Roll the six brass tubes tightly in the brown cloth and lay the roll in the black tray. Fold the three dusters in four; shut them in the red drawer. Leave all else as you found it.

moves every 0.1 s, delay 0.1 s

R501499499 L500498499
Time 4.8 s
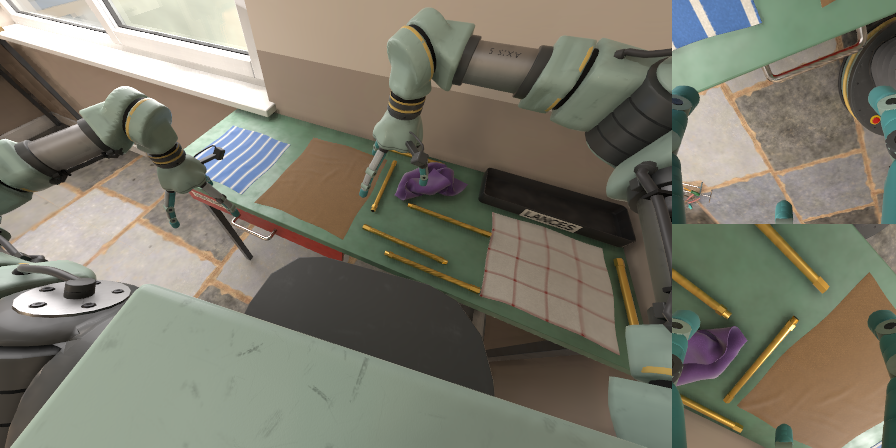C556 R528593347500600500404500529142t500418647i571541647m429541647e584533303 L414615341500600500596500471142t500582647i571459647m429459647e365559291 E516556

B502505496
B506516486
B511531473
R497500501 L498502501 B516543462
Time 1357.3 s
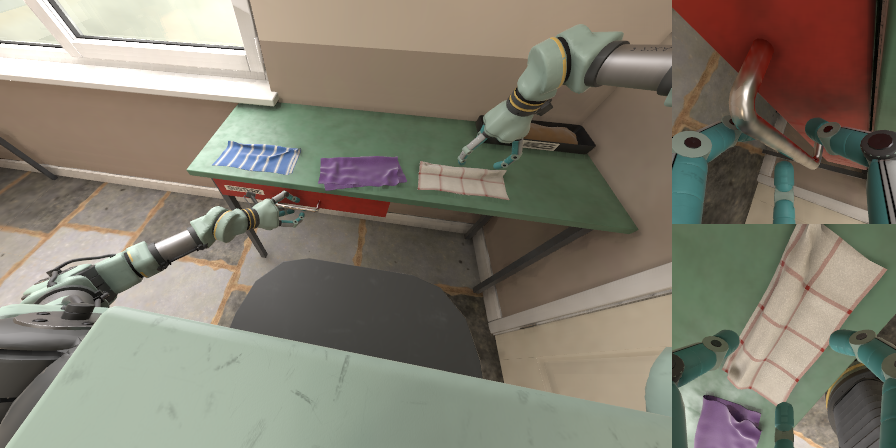C556 R597598374504598520483521404083t500451647i543525647m457525647e613524295 L467648366565548558510418557041t500529647i525486647m475486647e382603281 E510556

hold
Lt500495500i495503500m505503500
hold
Lt500495500m505503500
Lt500495500i495503500m505503500
Lt500495500i495503500m505503500
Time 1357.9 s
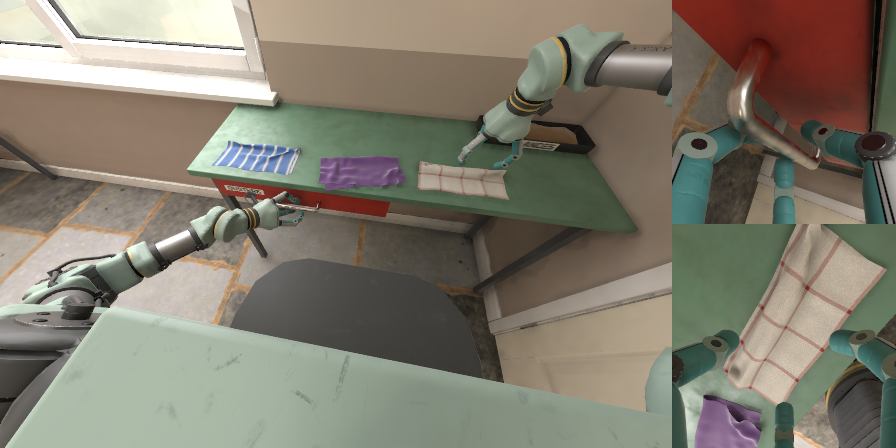C556 R597598374504598520483521404083t500451647i543525647m457525647e613524295 L468647366565548558510418557031t500524647i520488647m480488647e382603281 E510556

Lt500495500i495503500m505503500
Lt500495500i495503500m505503500
Lt500495500i495503500m505503500
Lt500495500i495503500m505503500
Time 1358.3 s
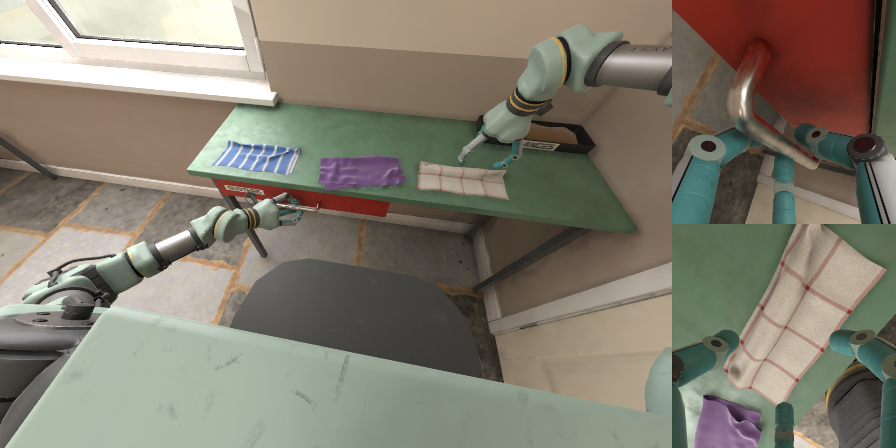C556 R597598374504598520483521404083t500451647i543525647m457525647e613524295 L468647366565548558510418557019t500518647i515491647m485491647e382603282 E510556

Lt500495500i495503500m506503500
Lt500500499i495503499m506504499
Li495503500m506504499
L500499499t500501499i495503499m507505498
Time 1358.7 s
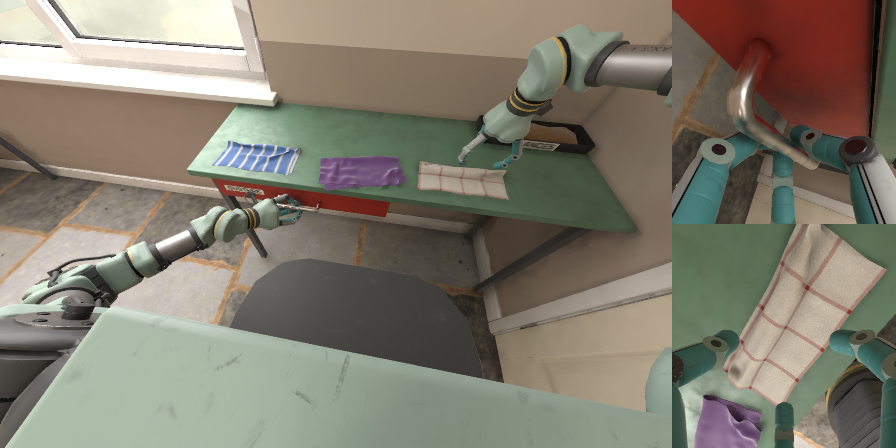C556 R597598374504598520483521404083t500451647i543525647m457525647e613524295 L468647366565548558510418557010t500515647i510495647m490493648e382603282 E510556

Li495503500
Lt500489495i487507491m514510490
Lt500478488i475514479m526517478
Lt500470480i468518466m534521464
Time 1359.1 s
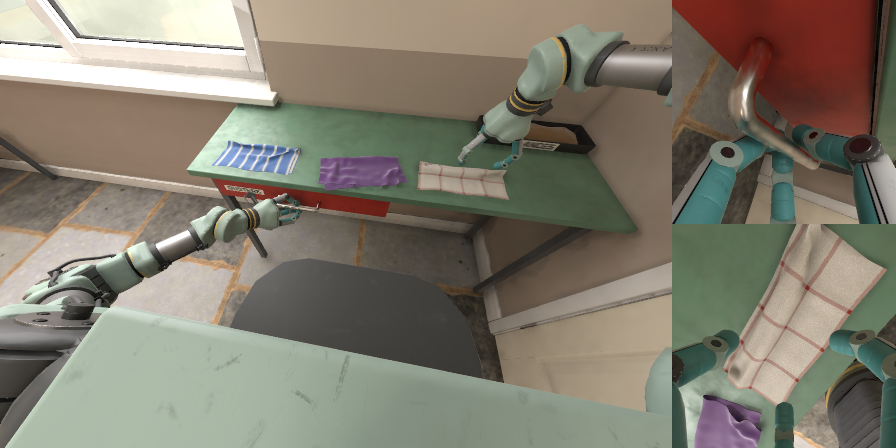C556 R597598374504598520483521404083t500451647i543525647m457525647e613524295 L468648366565548558510418557004t500516646i505498647m493495648e382603281 E510556

Lt500473482i469515469m533520466
Lm531520468
Li469513471
Lt500501501i497498500m502505499
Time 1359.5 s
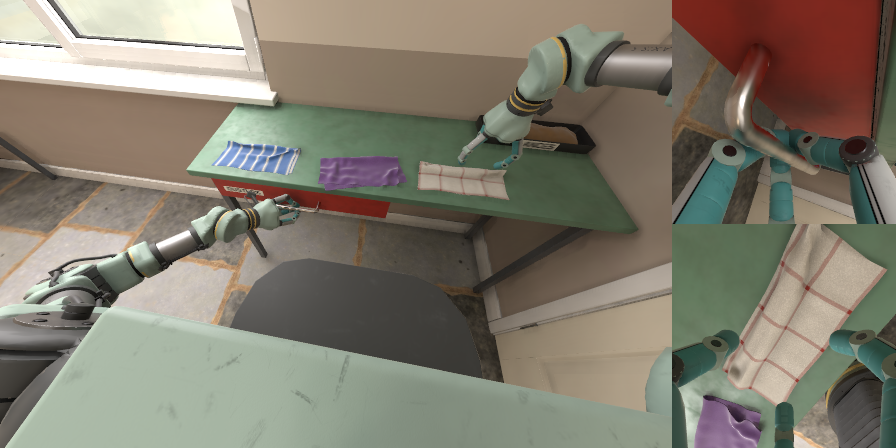C556 R597599374504598520483521404083t500451647i543525647m457525647e613524295 L468648366565548558510418557000t500510644i504502644m498495645e382603281 E510556

Lt500490495i484505490m513514489
Lt500479487i472511477m522521476
Lt500480488i474510479m521520478
Lt500485491i479507485m516517484
L500497499501500500500t500482490i476508482m518518482
Lt500487493i482505488m512515488
Lt500489494i484504490m510514490
hold
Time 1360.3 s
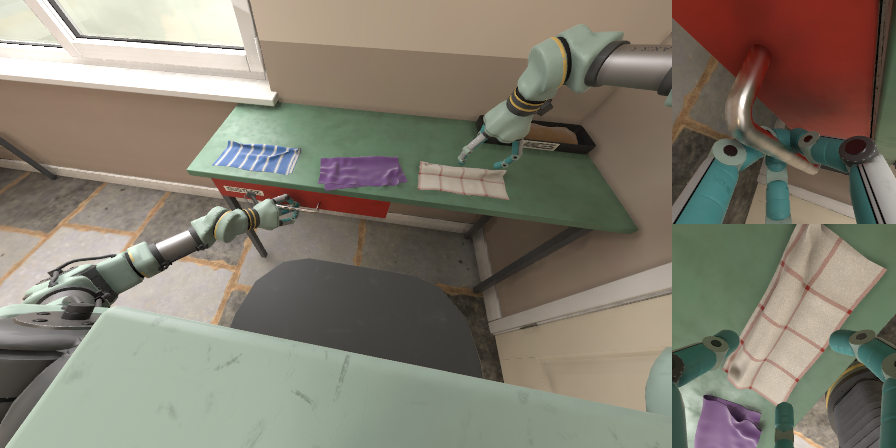C556 R597598374504598520483521404083t500451647i543525647m457525647e613524295 L468648366565548558510418557000t500512645i505503644m501493644e382603281 E510556

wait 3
L500497498
hold
hold
L499497495
L499497492
L498497486t500487493i482505488m513515488
L497497483t500485491i478507485m516517484
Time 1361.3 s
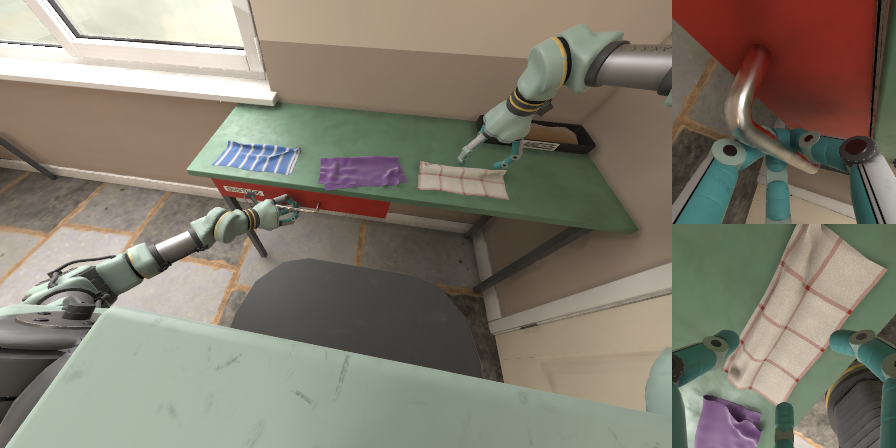C556 R597599374504598520483521404083t500451647i543525647m457525647e613524295 L467648365565548559510418556000t500512645i505503644m501493644e382603281 E510556

L497497482t500482489i475509481m519519481
L497497485t500479487i472511477m522520477
L498497490t500477485i470512474m524522474
L499497494t500475483i467513470m526523470
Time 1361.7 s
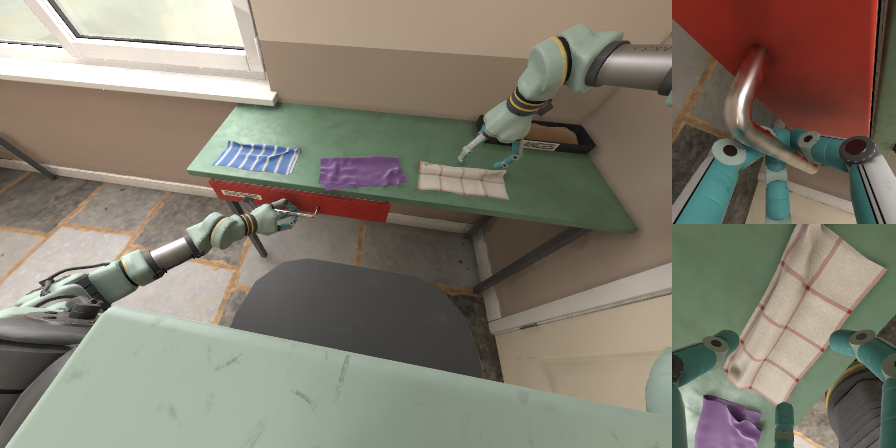C556 R597598374504598520483521404083t500451647i543525647m457525647e613524295 L467648361565548559510418556000t500511645i505503644m502493644e380604277 E510556

hold
hold
hold
L499497493
L498497487
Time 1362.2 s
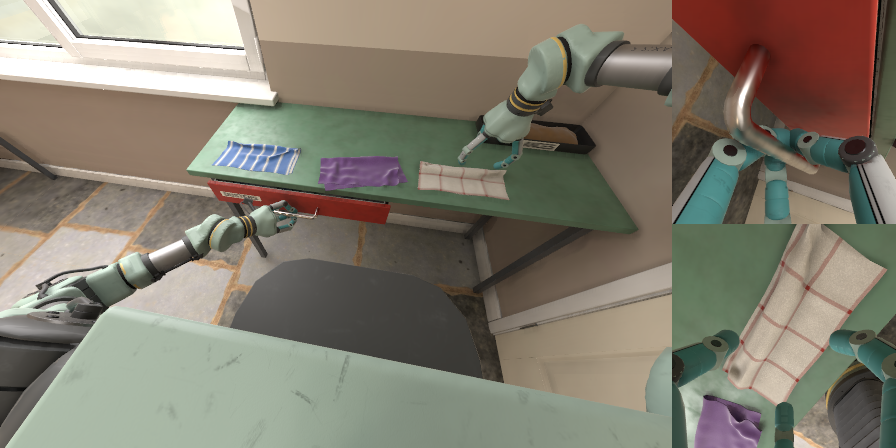C556 R597599374504598520483521404083t500451647i543525647m457525647e613524295 L467648360565548559509418556000t500511645i505503644m503493644e380604276 E510556

L496497478
L495497471e491497479
L494497466
L494497464
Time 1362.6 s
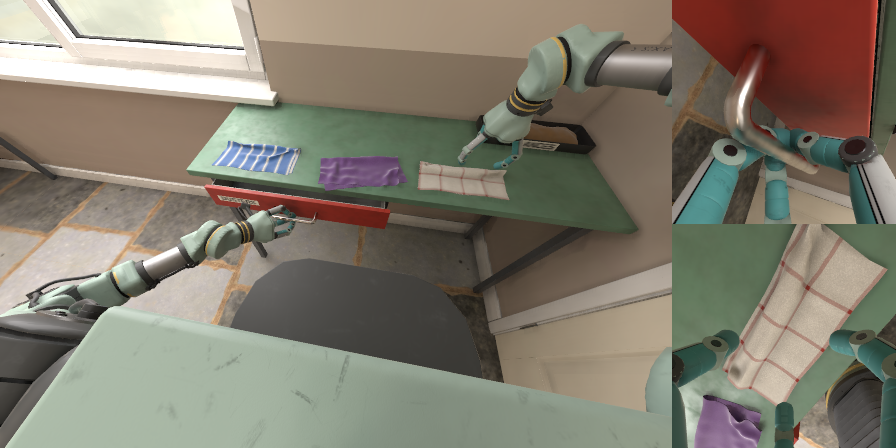C556 R597598374504598520483521404083t500451647i543525647m457525647e613524295 L466648354565548559509418556000t500511645i505503644m503493644e379604272 E510556

L494497463e493502467
L494497463e495504464
L494497463e497505462
L494497463e498504462
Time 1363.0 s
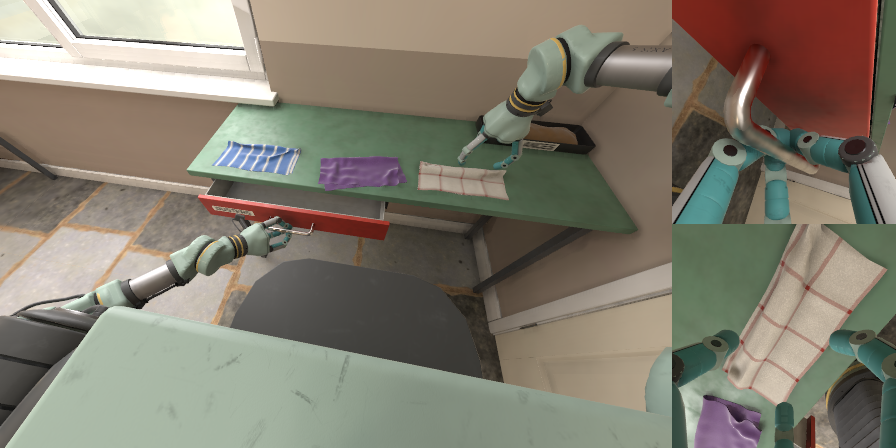C556 R597599374504598520483521404083t500451647i543525647m457525647e613524295 L464648343565548559510418556000t500511645i505503644m503493644e376604262 E510556

L494497464e499503461
L494497464e500502461
L494497464e500501460
L494497463e501499460
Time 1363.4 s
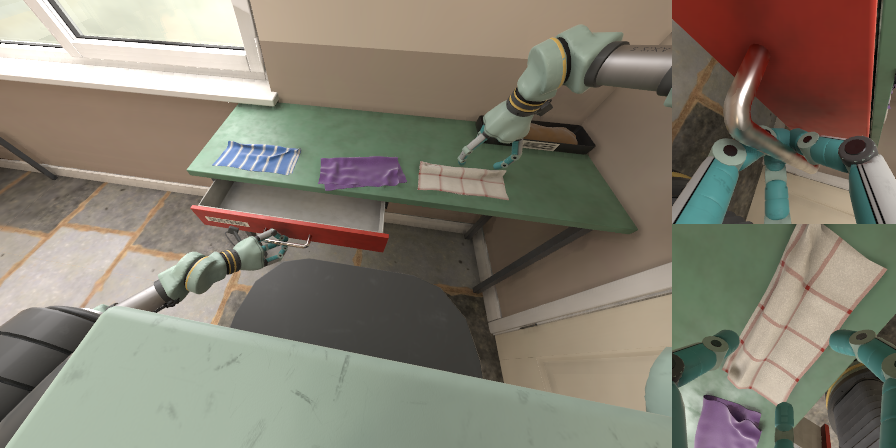C556 R597599374504598520483521404083t500451647i543525647m457525647e613524295 L462648333565548559510418556000t500511645i505503644m503493644e376605250 E510556

L494497463e501497461
L494497463e500494462
L494497463e500492463
L495497464e501491464
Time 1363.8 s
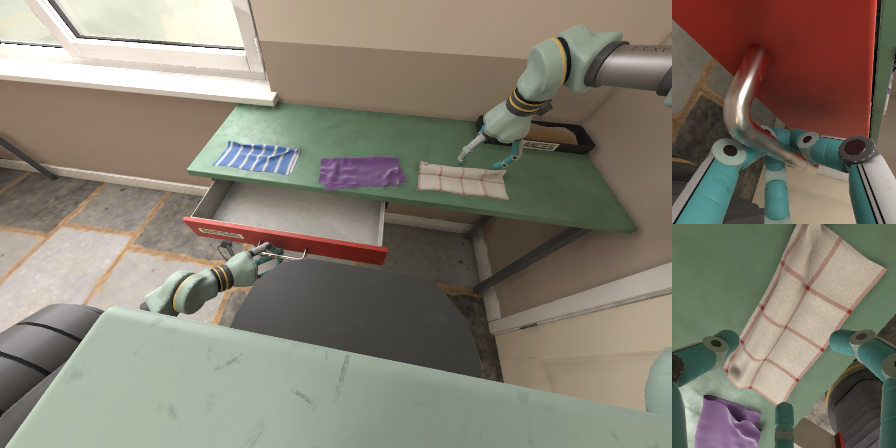C556 R597599374504598520483521404083t500451647i543525647m457525647e613524295 L460648322565548559510418556000t500511645i505503644m503493644e376605237 E510556

L495497469e501491469
L496497475e500491477
L498497483e499494486
hold
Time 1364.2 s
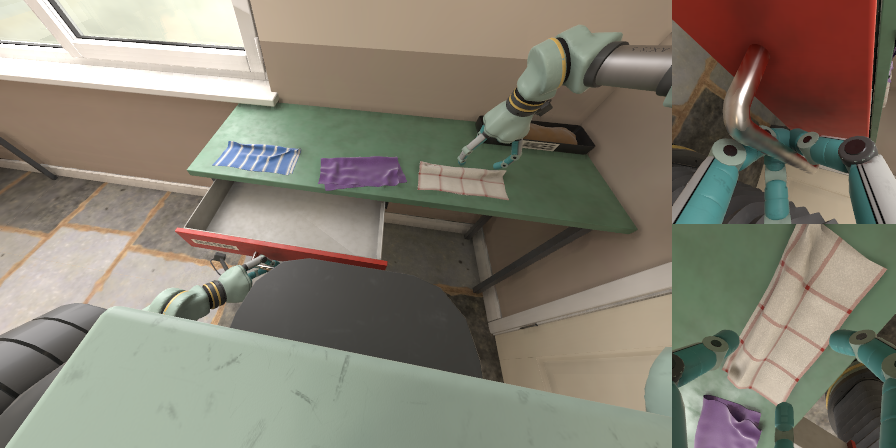C556 R597599374504598520483521404083t500451647i543525647m457525647e613524296 L458648313565548559509418556000t500511645i505503644m503493644e376602227 E510556

hold
hold
hold
L499497494
L499497490
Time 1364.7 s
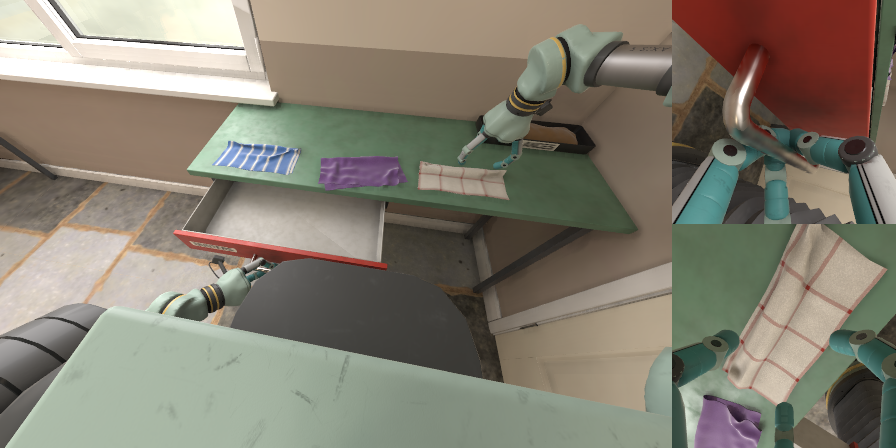C556 R597598374504598520483521404083t500451647i543525647m457525647e613524296 L458648312565548559509418556000t500511645i505503644m503493644e376601225 E510556

L498497486
L498497486
L499497489
hold
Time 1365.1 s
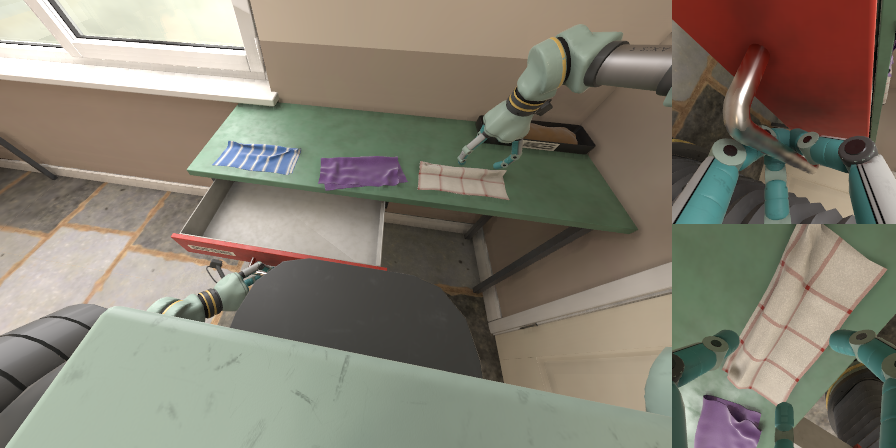C556 R597598374504598520483521404083t500451647i543525647m457525647e613524296 L458648309565548559510418556000t500511645i505503644m503493644e376599223 E510556

L500497496
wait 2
Lt500481488i474511479m521517479
Lt500493496i490504494m507507494
Lt500501500i501500500m499500500
Lt500502500i501499500m497500500
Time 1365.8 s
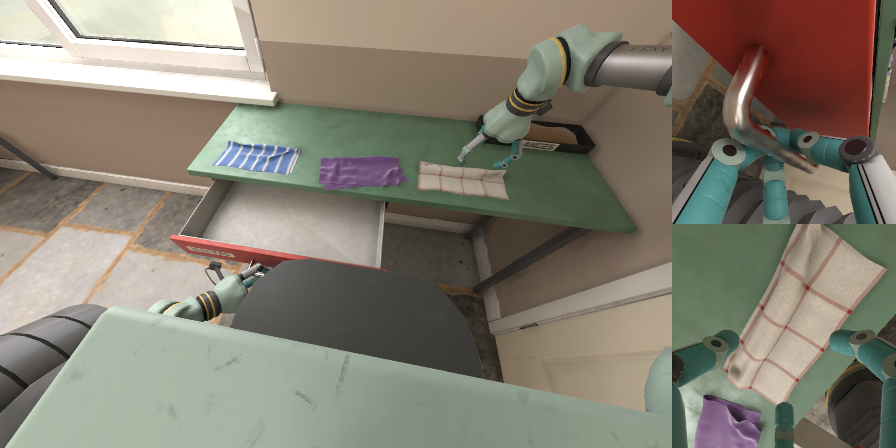C556 R597598374504598520483521404083t500451647i543525647m457525647e613524296 L458647308565548559509418556002t500511645i506502645m503491644e375598222 E510556

Lt500503500i502499500m497500500
Lt500504499i502499499m497500499
Lt500513501i514490500m484494501
Lt500516502i520484500m478494502
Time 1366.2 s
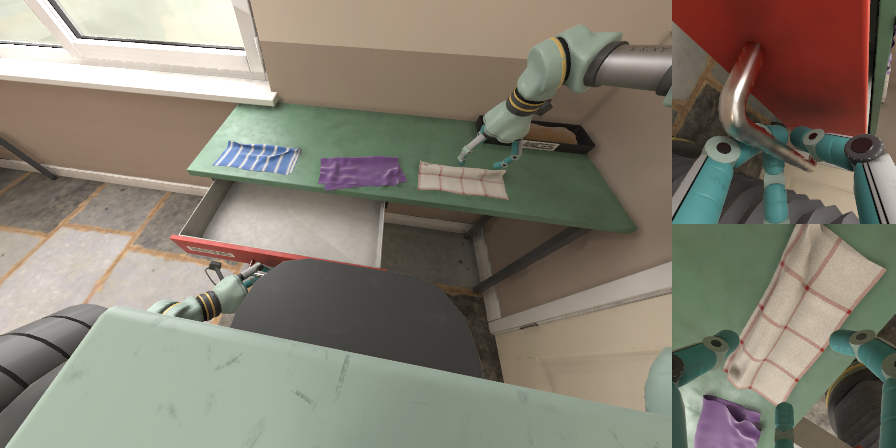C556 R597599374504598520483521404083t500451647i543525647m457525647e613524296 L458647308565548559510418556008t500516645i509500645m499489644e375598222 E510556

Lt500512502i518484501m479496503
L500499499t500504500i509492501
Li501498501m493500500
Lt500499500m497501500
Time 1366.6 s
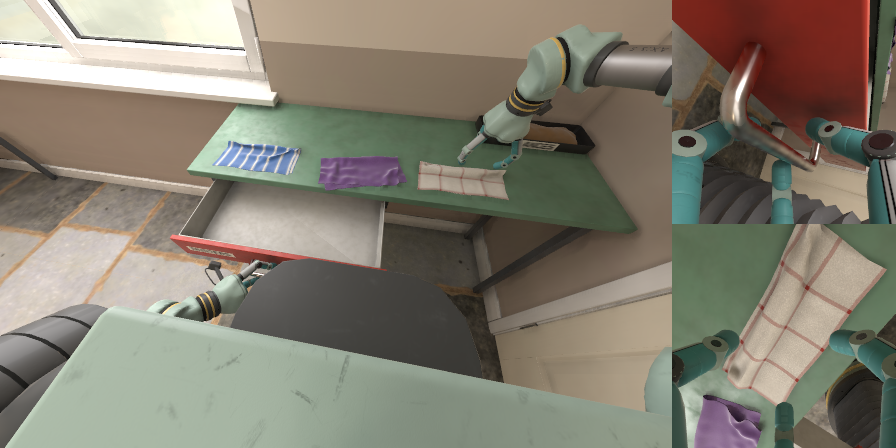C556 R597599374504598520483521404083t500451647i543525647m457525647e613524296 L458647308565548559510418556041t500529646i527485646m478485647e375598222 E510556

Lt500500501
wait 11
L500500500
hold
hold
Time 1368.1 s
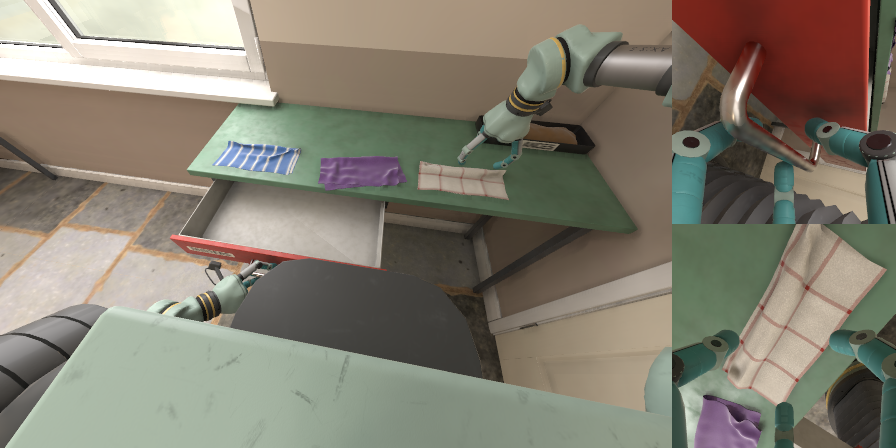C556 R597598374504598520483521404083t500451647i543525647m457525647e613524296 L458647308565548559510418556041t500528647i525486646m475486647e375598222 E510556

hold
hold
L493495494
L485489489
L475479486499501499500
